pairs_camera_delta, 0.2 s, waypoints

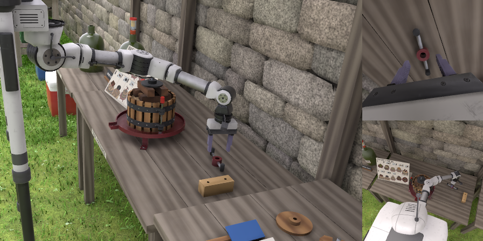R 150 111 1592, -8 92 39, -98 0 -21, 67. Base. Camera 794, 7 -92 -40

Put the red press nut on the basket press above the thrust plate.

position x=-4 y=+24 z=+11 rotation rx=+0.0 ry=-0.5 rz=-0.2 | base forward=+0 left=+0 turn_left=+0.0
